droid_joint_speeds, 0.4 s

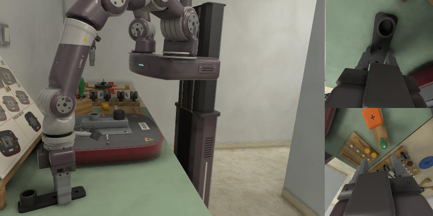R joints 44 10 27 111 0 32 -88, 296 -414 1073, 0 -1 -100, 70 -71 1, 68. L joints 26 64 27 67 -1 22 -18, 450 380 813, 0 1 -100, 13 -99 -1, 46. Torso joints 822. Base. Camera 452 945 1156, -40 -89 -23, -91 40 4

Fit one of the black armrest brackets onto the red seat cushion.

[0.00, 0.00, 0.00, 0.00, 0.00, 0.00, -0.01, 0.27, -0.01, -0.15, 0.04, 0.13, 0.00, -0.02, 0.04, 0.62, 0.000, 0.000, 0.000, 0.000]
